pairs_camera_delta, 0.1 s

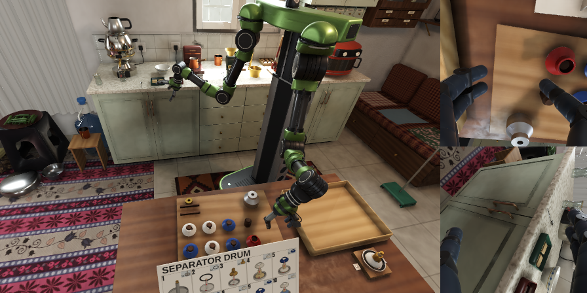R -402 -400 1629, -78 28 57, -54 -76 -37, 126, tips 0 -75 146, 12 74 147, -12 74 147. L 230 305 885, -5 77 64, -97 10 -20, 64, tips 0 41 145, 12 -40 147, -12 -40 146. Base. Camera 902, 6 -77 -64

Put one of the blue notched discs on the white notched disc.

R: position x=+0 y=+0 z=+0 rotation rx=+0.0 ry=+0.0 rz=+0.0 index index_x=+0 index_y=+0 index_z=+0 middle middle_x=+0 middle_y=+0 middle_z=+0 | L: position x=-83 y=-14 z=+15 rotation rx=+0.0 ry=-0.3 rz=+0.4 thumb thumb_x=+0 thumb_y=+0 thumb_z=+0 index index_x=+0 index_y=-1 index_z=+0 middle middle_x=+0 middle_y=+0 middle_z=+0 | base forward=+0 left=+0 turn_left=+0.0
